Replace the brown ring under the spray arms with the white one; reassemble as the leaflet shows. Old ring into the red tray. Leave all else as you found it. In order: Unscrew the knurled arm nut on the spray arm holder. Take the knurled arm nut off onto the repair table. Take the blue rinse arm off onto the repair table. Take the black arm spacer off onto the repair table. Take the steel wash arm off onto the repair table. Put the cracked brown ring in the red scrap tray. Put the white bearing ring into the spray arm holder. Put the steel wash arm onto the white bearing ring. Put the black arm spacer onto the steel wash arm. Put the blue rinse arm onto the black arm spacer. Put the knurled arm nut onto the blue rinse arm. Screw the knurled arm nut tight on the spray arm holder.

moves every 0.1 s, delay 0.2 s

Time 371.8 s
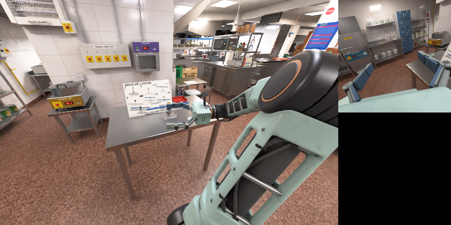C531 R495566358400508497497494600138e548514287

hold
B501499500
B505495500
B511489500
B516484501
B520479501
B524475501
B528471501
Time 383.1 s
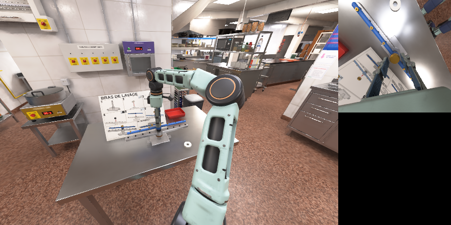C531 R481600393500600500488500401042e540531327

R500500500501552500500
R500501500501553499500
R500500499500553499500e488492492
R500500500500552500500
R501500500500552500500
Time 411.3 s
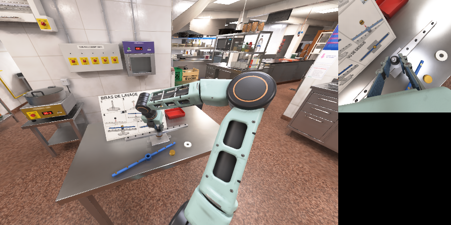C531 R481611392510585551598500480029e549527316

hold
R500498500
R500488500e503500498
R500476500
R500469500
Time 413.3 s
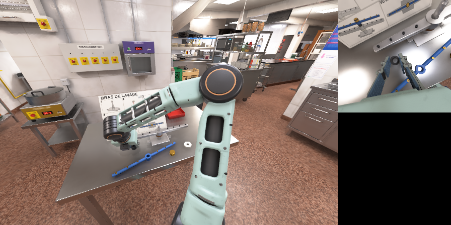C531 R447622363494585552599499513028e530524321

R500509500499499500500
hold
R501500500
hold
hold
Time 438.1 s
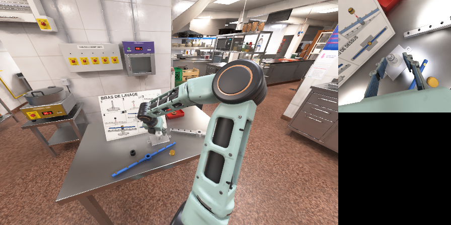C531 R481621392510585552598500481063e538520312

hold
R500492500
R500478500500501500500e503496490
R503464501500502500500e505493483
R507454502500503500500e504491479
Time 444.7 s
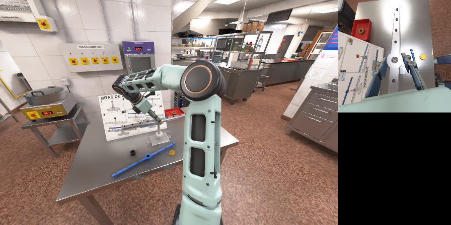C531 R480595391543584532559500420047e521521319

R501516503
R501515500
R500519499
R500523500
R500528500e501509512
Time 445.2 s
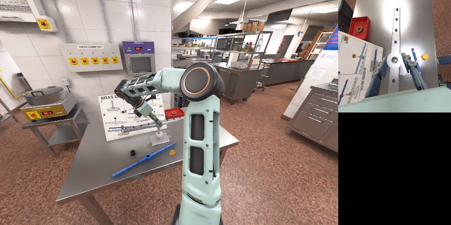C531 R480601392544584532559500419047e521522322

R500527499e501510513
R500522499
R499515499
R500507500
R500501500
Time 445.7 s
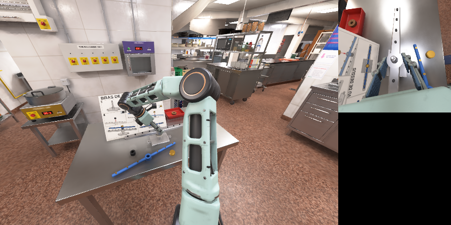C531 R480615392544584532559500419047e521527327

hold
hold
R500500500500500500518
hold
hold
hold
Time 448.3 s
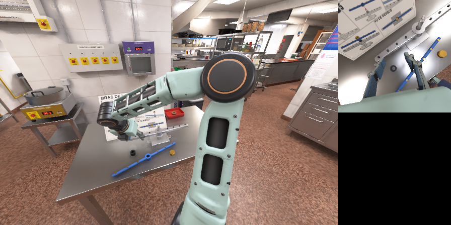C531 R450609366501585552600499500066e529517311

R495521496500496500500
R498511498
hold
hold
hold
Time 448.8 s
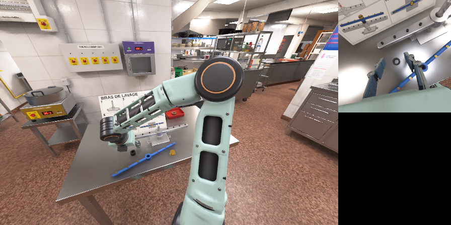C531 R445620361493585552599499515066e527519315

R500511501500500500484
R500523501
R500524500
R501518499
R500509500
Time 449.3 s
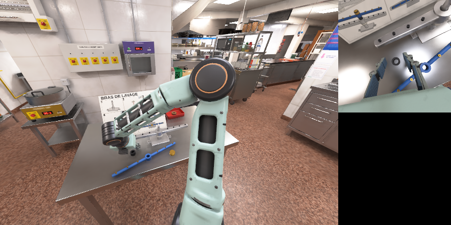C531 R445627361493585552599499515052e525520317

R500503500
hold
hold
R500500500500500500460
R500500500500500500460
R500500500500500500460
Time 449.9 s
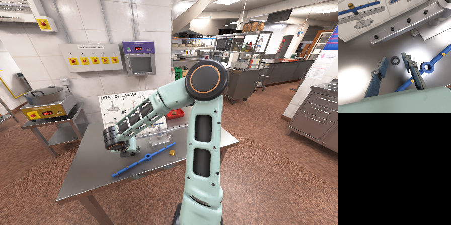C531 R445630361492585551599500515050e523521319

R500500500500500500460
R500500500500500500469
hold
R500498500
R501488501e508498495
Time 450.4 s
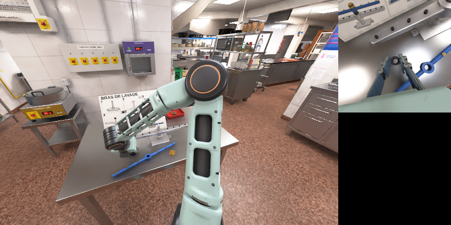C531 R445630361492585552599500515029e523521319

R504476503500501500500e514495489
R513468510499504500500e520494484
R522466518500506500500e524495483
R528468523500507500500e525497486
R530470525500508500500e522499489
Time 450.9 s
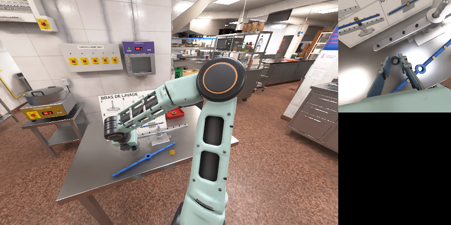C531 R449619364494586551599500511028e528519315

R531472526500509500500e520501491
R531473525500509499500e517502492
R531472525501509499500e514502492
R532472526501509499500
R532475526500509500500
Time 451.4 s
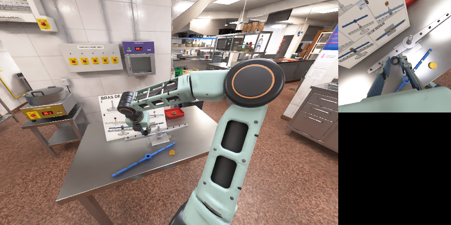C531 R465603378502586551600500496028e541519309

R530480525500509500500
R523492519501507499500
R515504512501504499500
R507506506501502500500
hold
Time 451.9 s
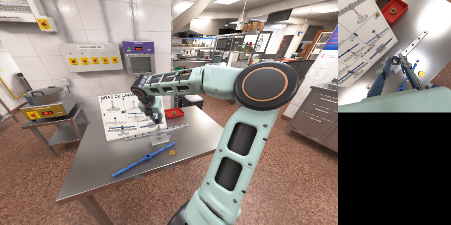C531 R480593390509586551598500482028e546520307

hold
hold
R499507501
R498514503
R498517502
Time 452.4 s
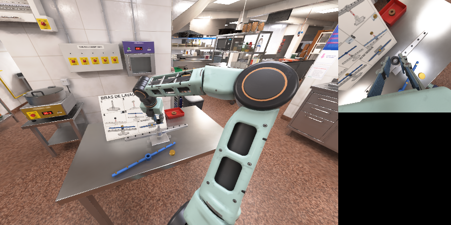C531 R481595391510585551598500481028e546520307

R499517500
R500520500
R500523500500500500500
R500522500
R500516500e501504508
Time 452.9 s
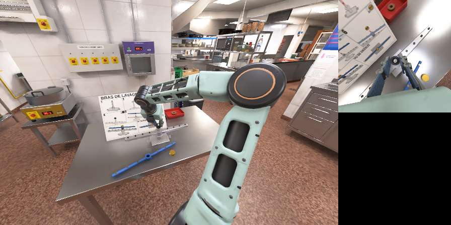C531 R480605392510585551598500480028e545521310

R500509500
hold
R500502500
hold
R500502500499500500527
hold
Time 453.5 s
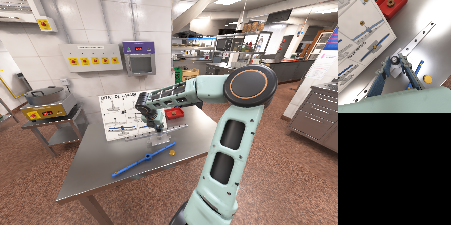C531 R480610392510585551598500480028e545523313

hold
hold
hold
hold
R500498499
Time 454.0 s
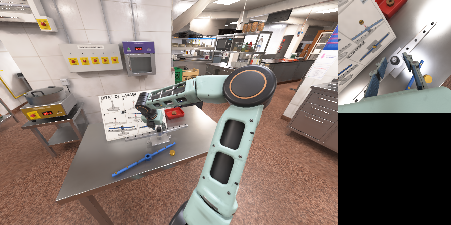C531 R480611392510586551598500480056e545523313

R499488496501501500500
R496481489501504500500
R491491473500509500500
R485507459501514499500
R483517454501516499500
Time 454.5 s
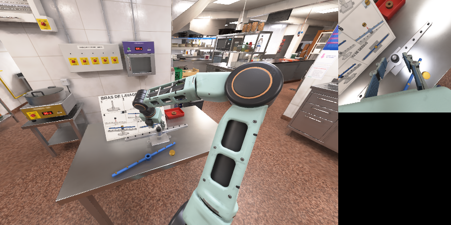C531 R479606388512585551597500476056e543521310

R483520453501516499500
R485521454500516499500e467494501
R485520457500515500500e470499506
R488517466500512500500e476501507
R491513474500509500500e482502508
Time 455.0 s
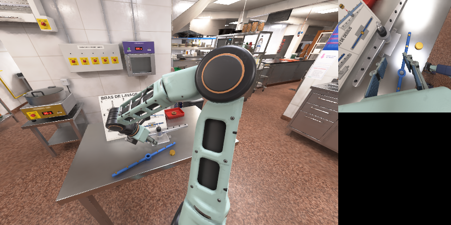C531 R471616363527584547586500449056e526514305

R495506486
R499502496499501500500
hold
hold
R500512500500500500497
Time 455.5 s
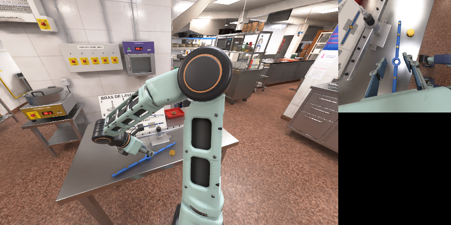C531 R468620354532584544580500440056e517514308

R500523500500500500497
R500524500
R500519500
R499510500
hold
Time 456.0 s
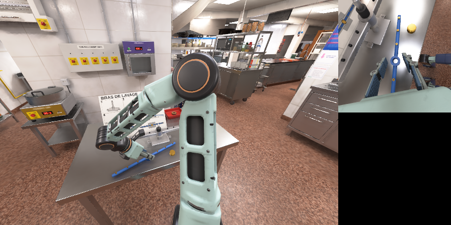C531 R468629354533584543580500440053e515517313

R500500500
hold
R500500500500500500460
R500500500500500500460
R500500500500500500460
R500500500500500500460
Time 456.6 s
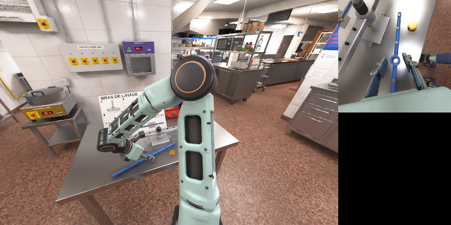C531 R468630354532584543580500440053e514518315

R500500500500500500465
hold
hold
hold
R500498500
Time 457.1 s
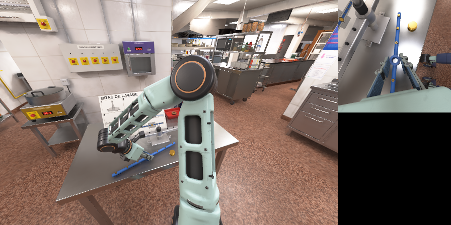C531 R468630354532584544580500440032e514518315

R501486502
R502473506500501500500e511491483
R506465516500504500500e513493485
R509463527500506500500
R511463534500507500500
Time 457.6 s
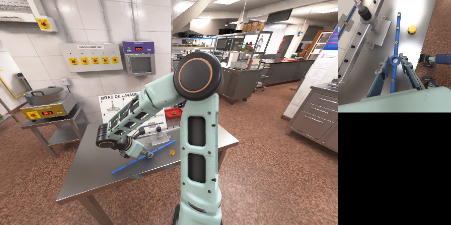C531 R468624355532584543580500440032e517516311

R513465537500507499500
R513466538500507499500
R512467538501508499500e503506512
R513469538501508499500e502508516
R512474537501507499500e500509517
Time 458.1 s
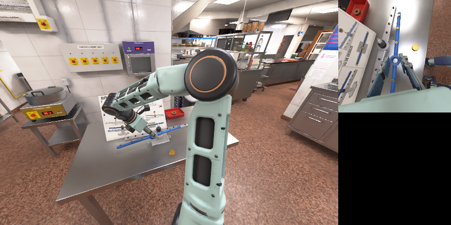C531 R474604373537585538572500430032e522515309

R510487530501506499500
R506501521501504499500
R503504511
hold
R500500499
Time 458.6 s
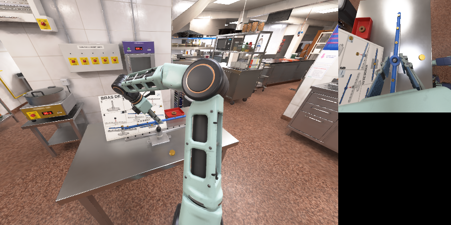C531 R479595390542584533562499422032e521520319

hold
hold
hold
R501507502
R502515503
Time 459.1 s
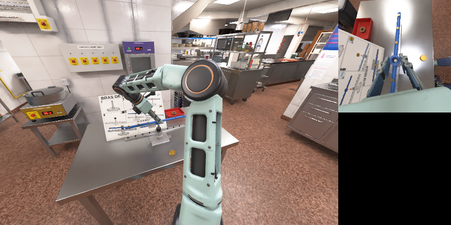C531 R480595391543584534562500422032e521521319

R501518502
R500517500
R500516500
R500515500
R499509500
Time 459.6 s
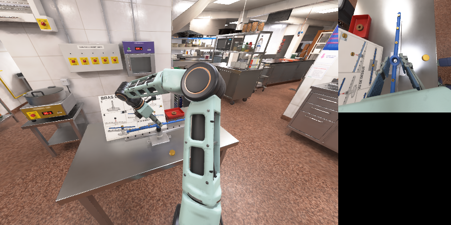C531 R480603392543584533562499422032e521522321

R500503499
R500501500500500501500
Re503502502
hold
R500501500
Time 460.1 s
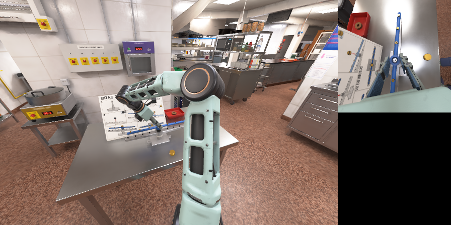C531 R480606392542584534562500422032e521523322

R500501500500500500522
hold
hold
R500500500
hold
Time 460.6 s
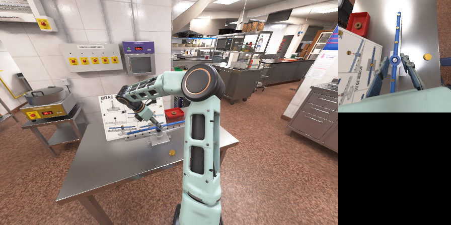C531 R480606392542584534562500422046e522523323

hold
R500497500
R500486500
R501474499499500501500
R505468493497497503500
R510470488495495505500e518486473
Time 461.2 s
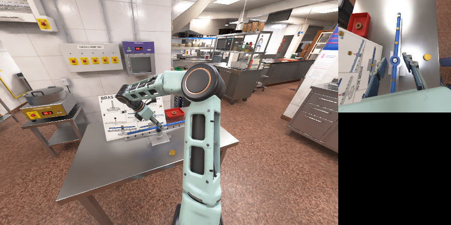C531 R480604392542584534562500422054e522523321

R515488481493493508500e527488472
R519511477491491510500e533493473
R520525475489490511500e537499478
R520530473488490511500e540505486
R519531474488490509500e541511493
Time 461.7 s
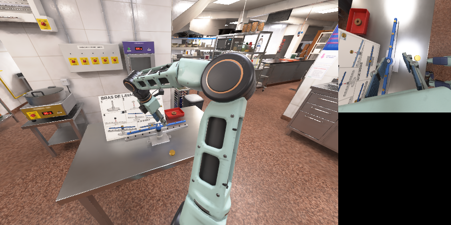C531 R485594386531590530569500428054e532517308

R519532474488490509500e542517498
R519532474488490509500
R519530475488490508500
R516525479489492506500
R512519485492494505500
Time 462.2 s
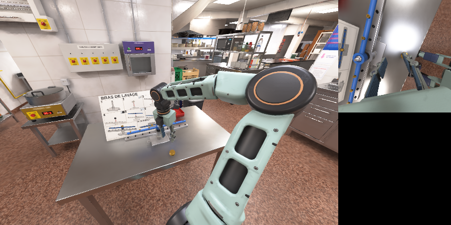C531 R497612370507599512583500445054e555523304

R506510492495497502500
R502503497498499500500
hold
hold
R500512500500500500497
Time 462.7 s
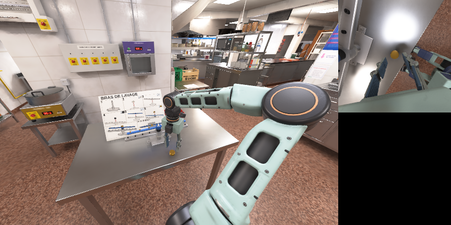C531 R503621364500600500588500453054e565530304

R499524500
R500524500
R500518500
R500510500
hold
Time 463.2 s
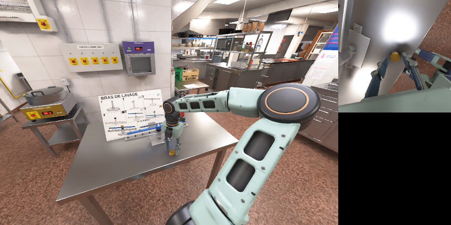C531 R502628364500600500588500453051e565531307

hold
hold
R500500500500500500460
R500500500500500500460
R500500500500500500460
R500500500500500500460
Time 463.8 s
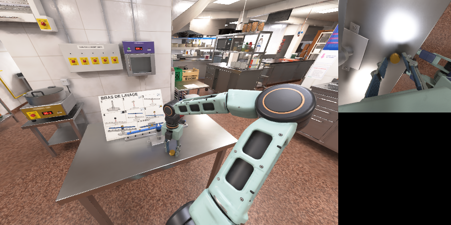C531 R502631364500600500588500453051e565532308

R500500500500500500467
hold
hold
hold
R500493500
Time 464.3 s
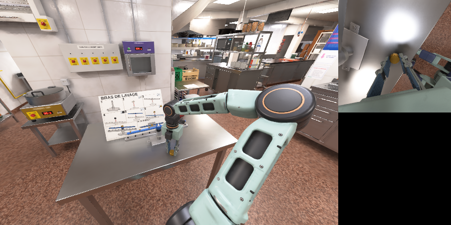C531 R502631364500600500588500453031e565532308

R499482501
R497471504500499500500
R492464510500497500500
R485463517500494500500
R479466523500491500500
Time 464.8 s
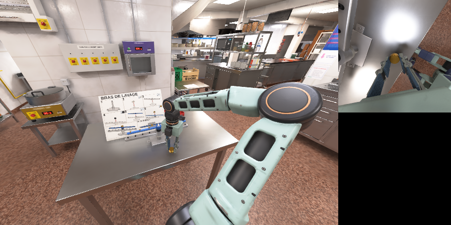C531 R502623364500600500589500454031e564530306

R476470527500490500500e482505528
R474473529500490500500
R474475529500490500500
R475476528501490500500
R478479524501491500500
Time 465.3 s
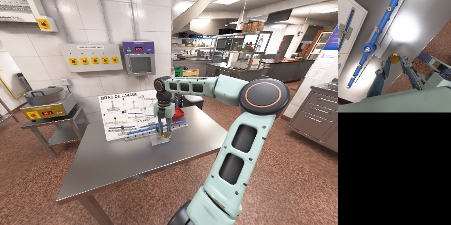C531 R490605377500600499595500468031e555531317

R484485518501493500500
R490491511501496500500
R496496505
R499499501500499500500
hold
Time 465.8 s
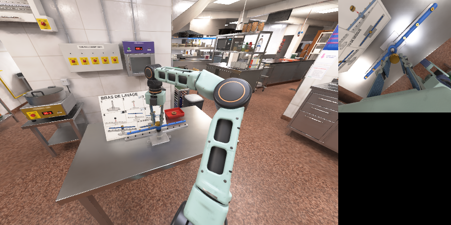C531 R480596388500600500598500482031e544533327

hold
R502501506
R503504512
R503507512
R502508508
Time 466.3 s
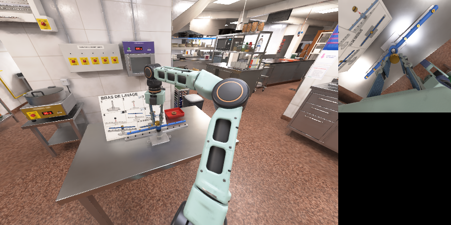C531 R480595389500600500599500483031e544534328

R500508503
R500508500501504500500
R500505500501522500500e499496497
R500501500500542500500e494491493
R501501500500551500500
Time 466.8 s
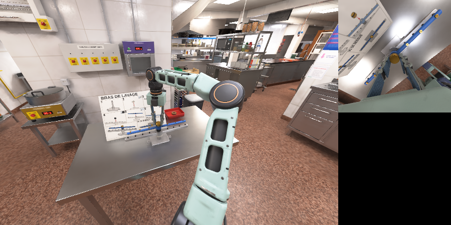C531 R481599393500600500598500482031e544536330

R501501500500553499500
R501501500500553499500e488487490
R501501500501552499500
R501501500500553498500
R501501500500553498500e487489492
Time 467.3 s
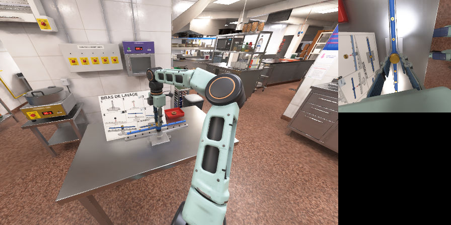C531 R481600393499600500546500411031e539529326

R501501499500552499500
R501501499500552499500
R501501499500552499500
R501500499500553499500e487493493
R501500499500552498500
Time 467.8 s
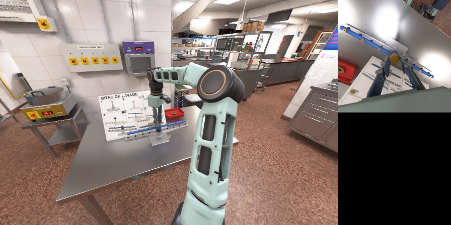C531 R481600393499600500451500413031e531523320

R501500499500553498500
R501500499500553498500
R501500499500552498500e490496496
R501500499500552498500
R501500499500553498500
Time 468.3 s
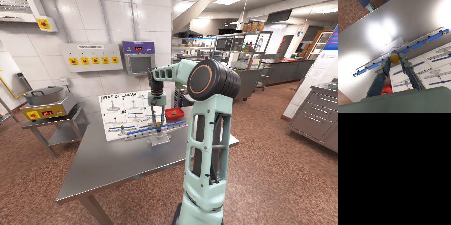C531 R481600393499600500401499485031e524519316

R501500499500552498500
R501500499499552499500
R501500499499552499500e492499500
R501500500499552498500
R501500500499552498500
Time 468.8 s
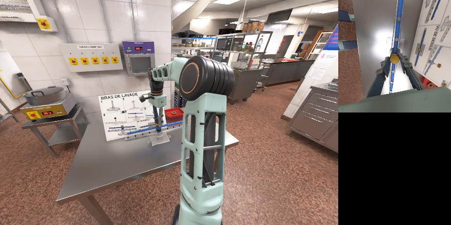C531 R481600393499600501441499581031e519517314

R501500500499552499500
R501500500500553499500
R501500500500549499500e495500500
R501499500500531499500
hold
